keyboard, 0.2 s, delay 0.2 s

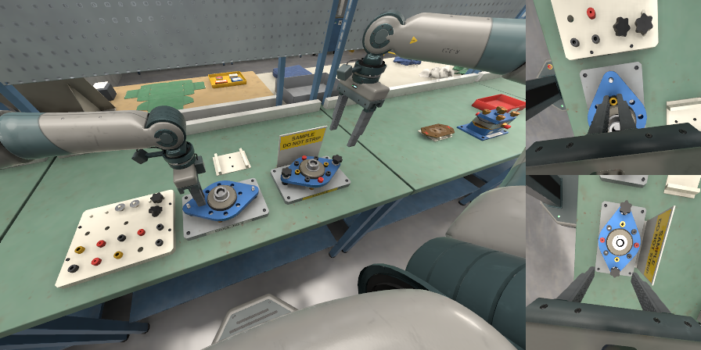R 259 334 482, 0 100 0, -32 0 95, 84. L -197 463 316, 0 100 0, -33 0 95, 17. Base. Camera 527, 0 74 67, 100 0 0

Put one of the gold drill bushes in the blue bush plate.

L> f1 x17
